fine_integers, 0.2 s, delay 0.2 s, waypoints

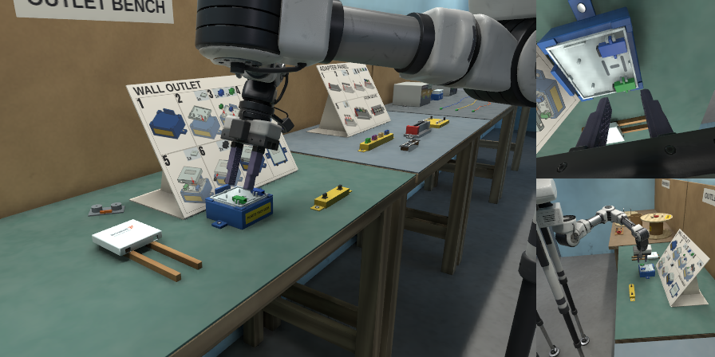R 664 -66 889, 13 34 -93, -95 32 -1, 38. Base. Camera 356 623 1139, 32 -89 -31, -94 -34 -1
66410,-6598,88861,-16396,22893,2993,3755,0,0,0

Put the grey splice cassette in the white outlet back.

70495,1217,89638,-11833,26055,442,7755,-75,-19,2
